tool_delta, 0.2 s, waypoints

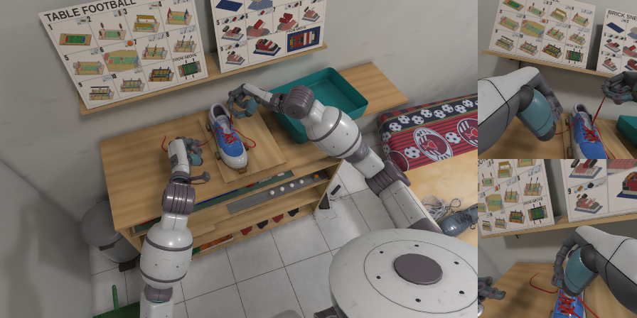R -28 811 730, -74 65 -18, -37 -17 92, 0, tips 25 50 134, 30 65 136, 9 56 79. L -143 844 606, 39 59 71, 62 40 -67, 0, tips 30 -55 100, 26 -60 154, 8 -55 93. Base. Camera 1826, 0 84 54, 100 0 0

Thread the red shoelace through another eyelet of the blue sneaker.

R515499490500519500500t500511494i500489494m500499501 L500500500500500500500t500500500i500501500m500500500 B500500500
